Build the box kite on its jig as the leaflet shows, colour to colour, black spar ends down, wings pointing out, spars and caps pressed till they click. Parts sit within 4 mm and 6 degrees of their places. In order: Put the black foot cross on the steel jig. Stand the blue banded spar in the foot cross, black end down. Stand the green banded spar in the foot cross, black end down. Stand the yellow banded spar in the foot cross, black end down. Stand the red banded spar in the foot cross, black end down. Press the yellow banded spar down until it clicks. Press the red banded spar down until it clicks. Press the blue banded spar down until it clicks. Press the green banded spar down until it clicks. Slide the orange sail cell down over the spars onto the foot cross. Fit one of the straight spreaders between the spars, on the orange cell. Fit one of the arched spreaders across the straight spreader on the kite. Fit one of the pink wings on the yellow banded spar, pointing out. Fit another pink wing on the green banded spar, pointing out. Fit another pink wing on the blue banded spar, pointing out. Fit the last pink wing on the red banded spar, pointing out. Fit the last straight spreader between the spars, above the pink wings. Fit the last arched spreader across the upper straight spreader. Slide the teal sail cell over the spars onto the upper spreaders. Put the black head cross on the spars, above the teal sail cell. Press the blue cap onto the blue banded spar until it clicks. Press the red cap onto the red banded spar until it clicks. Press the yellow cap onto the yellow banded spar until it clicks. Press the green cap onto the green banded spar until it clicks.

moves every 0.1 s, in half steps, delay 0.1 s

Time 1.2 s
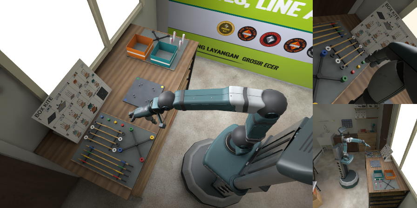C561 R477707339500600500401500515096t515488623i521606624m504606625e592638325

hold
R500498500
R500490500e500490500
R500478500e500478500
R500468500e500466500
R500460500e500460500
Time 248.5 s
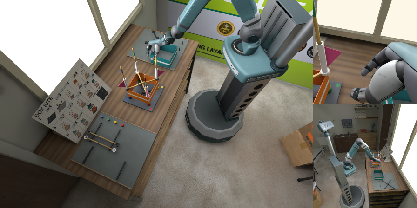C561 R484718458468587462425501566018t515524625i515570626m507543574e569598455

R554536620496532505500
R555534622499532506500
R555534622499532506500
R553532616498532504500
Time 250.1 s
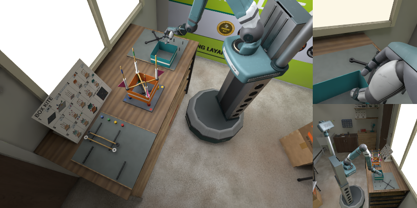C561 R506733506446582479464500593018t515524625i515570626m507543574e568607480

B484499547
B481499558
B479499567
R501500497 B477498574
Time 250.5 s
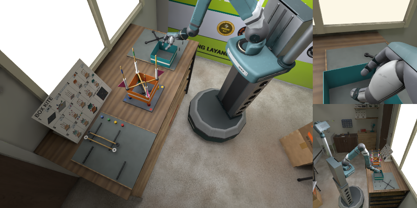C561 R506733491449582472451500587018t515524625i515570626m507543574e570607473

R501498497500498500500 B474498580
B473498583
B472498585
R500500500500500500500 B473497586
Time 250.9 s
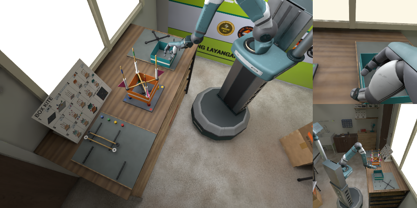C561 R510733468456582463435500576018t515524625i515570626m507543574e577607463

B473497582
B475498577
B476498570
R498502500 B479498563
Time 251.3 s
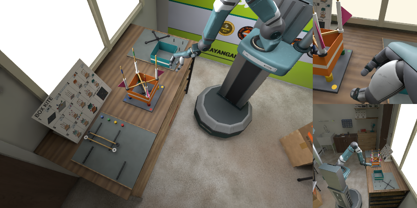C561 R522733440467582453418500557018t515524625i515570626m507543574e587607453

B482498554
R498500500 B486499542
B489499530
R500500502 B493499518
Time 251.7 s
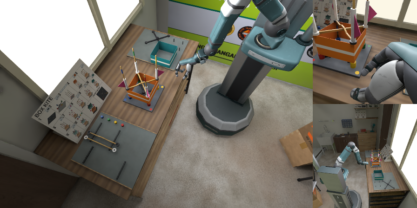C561 R531733426474582448410500544018t515524625i515570626m507543574e594607448

hold
B503499501
R498500500 B510499500
B517499502
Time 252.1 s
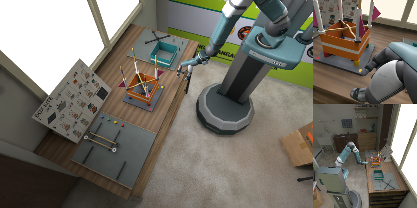C561 R533733424475582448409499542018t515524625i515570626m507543574e596607447

R498502498500500500500 B523499504
B529499507
B536500509
B542500510
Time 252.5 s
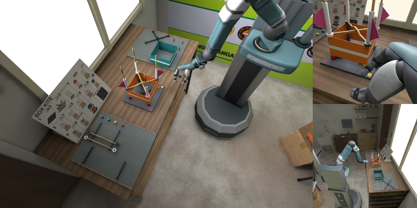C561 R527733414475582448409499542018t515524625i515570626m507543574e591607439

B547500508
B551500508
B556500510
R500500500 B561500511
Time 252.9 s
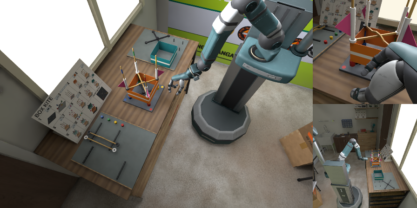C561 R517733394477582447408499540018t515524625i515570626m507543574e581607421

B565501512
B568501512
B571501511
B573501511
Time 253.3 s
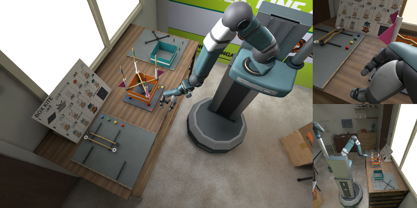C561 R506733371478582447407499538018t515524625i515570626m507543574e568607396

B574501512
B575501511
B576501511
B576501511
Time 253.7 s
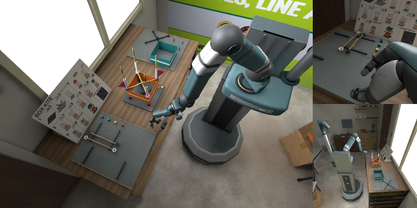C561 R493733340480582446406499535018t515524625i515570626m507543574e554607368

B576501510
B575501510
B572501510
B569501509
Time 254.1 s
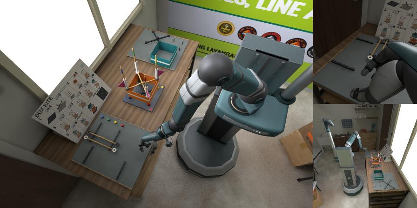C561 R480733307481582446405499532018t515524625i515570626m507543574e541607337

B566501508
B563501508
B559501507
B555500506
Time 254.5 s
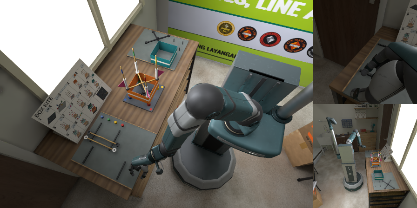C561 R469733275483582445404499529018t515524625i515570626m507543574e530607310

B550500506
B545500507
B539500506
B533500504
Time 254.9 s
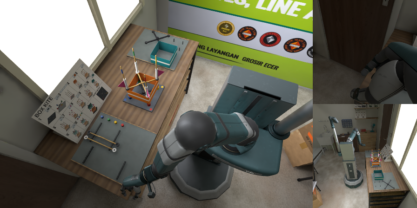C561 R462733254484582445404499527018t515524625i515570626m507543574e521607289

B526500504
B520500504
B514500502
B507500501
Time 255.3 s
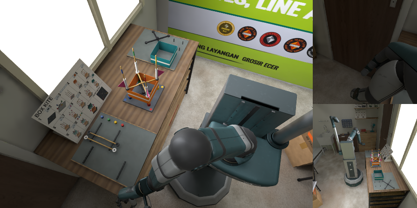C561 R459733244485582445403499526018t515524625i515570626m507543574e517607278

hold
hold
R493504523500506500500 B500500500
R483512547500512500500
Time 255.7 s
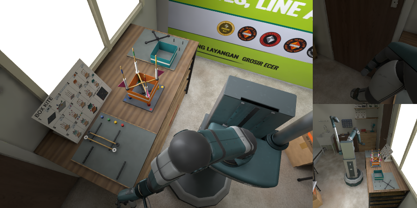C561 R458733243485582444403499526018t515524625i515570626m507543574e517607276

R474518578497520501500
R468522597497526501500
R464524610497528501500
R461526613497530501500
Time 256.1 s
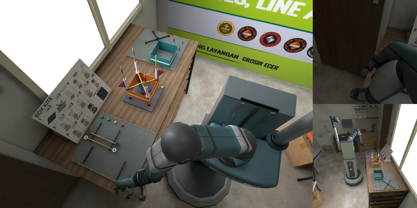C561 R452737259476581446408500540018t515524625i515570626m507543574e512610282

R459526617497530501500
R459524619497528501500
R461526620499528502500
R461526620499528502500
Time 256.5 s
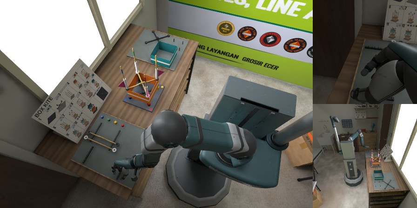C561 R445741280466580450417500556018t515524625i515570626m507543574e505615293

R461526618497528501500
R464526616497526501500
R467524605499522502500
R472522590499518502500
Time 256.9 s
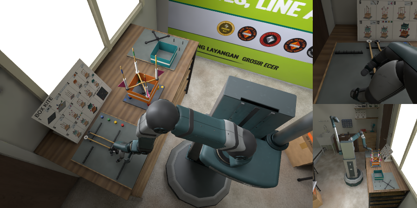C561 R435748306455578457431501572018t515524625i515570626m507543574e501622306

R480520563499512502500
R489516541500508500500
R495508522
hold
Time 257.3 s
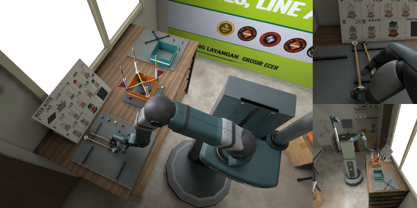C561 R431751317452578460437501578018t515524625i515570626m507543574e499627313

hold
hold
R499518502501500503500
R500534500
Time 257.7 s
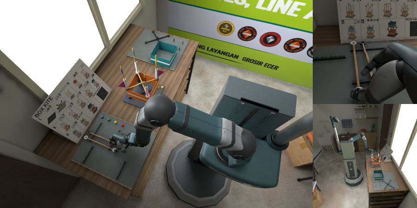C561 R431752318452578460437501578018t515524625i515570626m507543574e499627313

R500540500
R500534500
R502528501
R502522501
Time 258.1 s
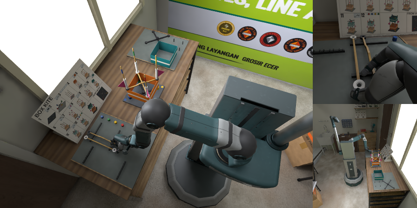C561 R431760318451578461437500578018t515524625i515570626m507543574e495634314

hold
R500504500
hold
hold
Rt500506500i500494500
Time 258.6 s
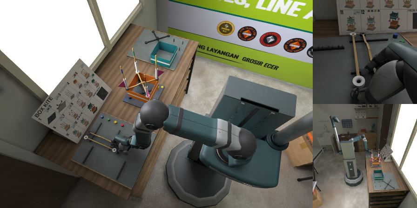C561 R431762318451578461437500578018t515524625i515570626m507543574e494637314

hold
Rt500506500i500494500
Rt500505500i500493500
Rt500505500i500494500
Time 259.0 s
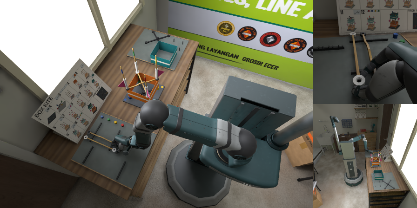C561 R431762318451578461437500578010t515529625i515565626m507543574e494637314

Rt500502499i500497499
Rt501509497i502491497m500500499
Rt502516494i503484494m500500497
Rt502521493i504481493
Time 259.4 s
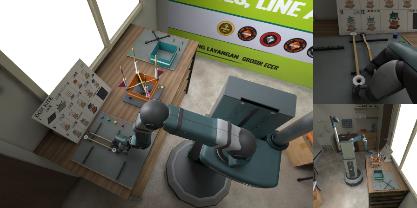C561 R431762318451578461437500578008t515530624i516562626m507544574e494637314

Ri503481493m500500497
Ri502480493m500500497
Rm500500497
Rm500500497
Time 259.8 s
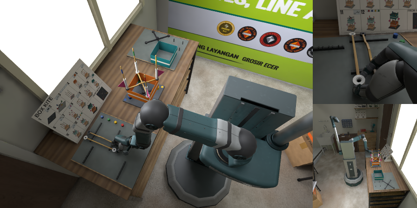C561 R431762318451578461437500578006t515531624i515562625m507544570e494637314

Rm499498497
Rm499497497
Rm499497497
Rm499498497
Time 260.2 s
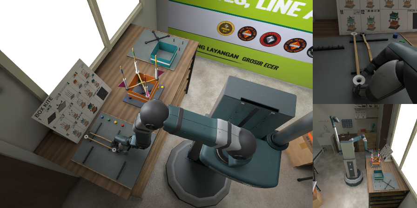C561 R431762318451578461437500578005t515531624i515562626m506542566e494637314

hold
hold
hold
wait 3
R500474500
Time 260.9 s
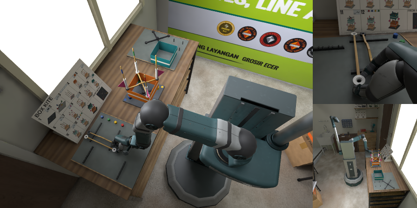C561 R431762318451578461437500578005t515531624i515562626m505540564e494637314

R503448505
R510430522500506500500
R520424542498510499500
R528412559497514501500
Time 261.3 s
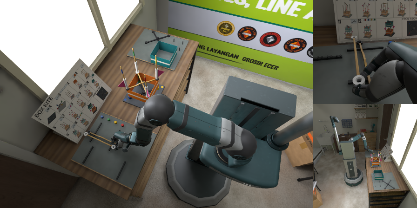C561 R432753320450578461438500579005t515531624i515562626m505540564e498629315

R534404573499518502500
R538400581499520502500
R539402583499520502500
R539402583499522502500
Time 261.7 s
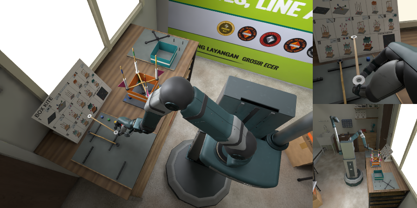C561 R440731336444576468450500587005t515531624i515562626m505540564e511612319

R539402583499522502500
R538408579499520502500
R534418573499518502500
R526436556499514502500
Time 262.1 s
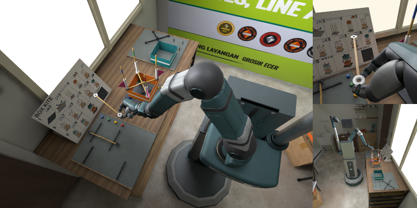C561 R446713351439575475462500592005t515531624i515562626m505540564e528598321

R519456539500510500500
R510478522
hold
hold
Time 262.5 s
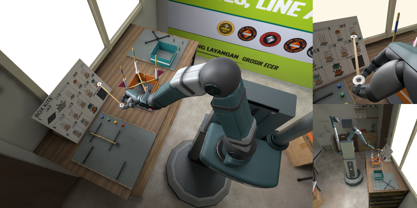C561 R450703360437575479469500595005t515531624i515562626m505540564e537593319

hold
R512476510501504503500
R525450520501508504500
R539422529501512504500
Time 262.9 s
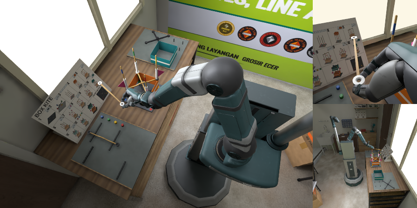C561 R452700361436574481470499596005t515531624i515562626m505540564e538592319

R548404536501514504500
R549400538501514504500
R548408536503514505500
R537430528501510503500
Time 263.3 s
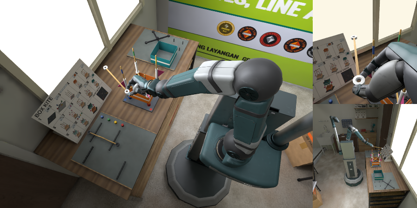C561 R461681369432572487480498598005t515531624i515562626m505540564e554585311

R525452520502508501500
R511474512
hold
hold
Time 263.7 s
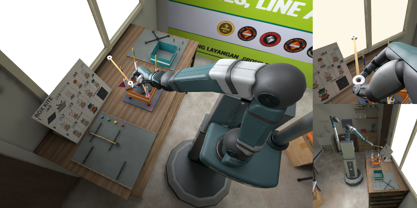C561 R466672372430571491484497599005t515531624i515562626m505540564e563583306

hold
B501500495
B504500482
R500500500 B508500464
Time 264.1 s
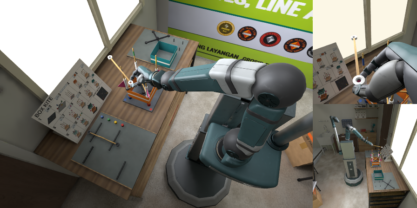C561 R466672373430571491485497599005t515531624i515562626m505540564e563583306

R500500500 B512499448
B514499438
R500500500 B514499438
B512499445
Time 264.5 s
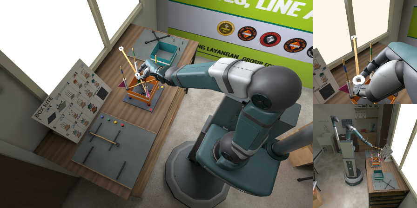C561 R474672385430571502500497600005t515531624i515562626m505540564e560583304

B509500459
B505500477
R500500500
R500500500
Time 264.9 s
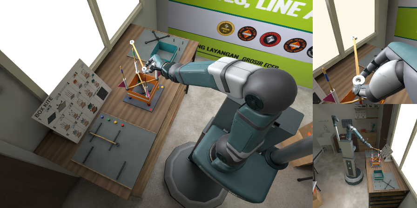C561 R481672392431571510510497599005t515531624i515562626m505540564e558583303

hold
hold
R498514498498500500500
R496526498
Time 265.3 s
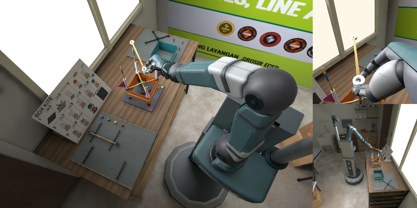C561 R481672392430571509510497599005t515531624i515562626m505540564e558583303

R496532498498500500500
R498528498498500500500
R500522498
R500518500
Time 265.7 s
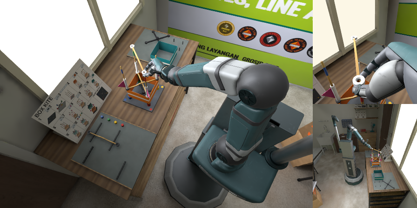C561 R480678392431572508510499599005t515531624i515562626m505540564e555584306

R500516502
R500516502
R500520500
R500522500
